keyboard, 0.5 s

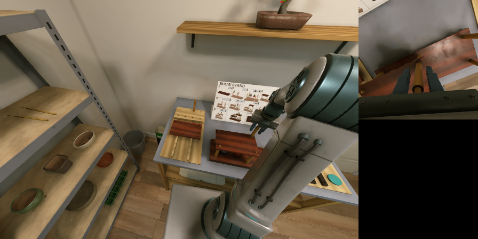R 417 512 405, 4 100 9, 85 2 -53, 32. Base. Camera 721, 0 73 69, 100 0 0

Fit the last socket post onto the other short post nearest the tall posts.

> r24
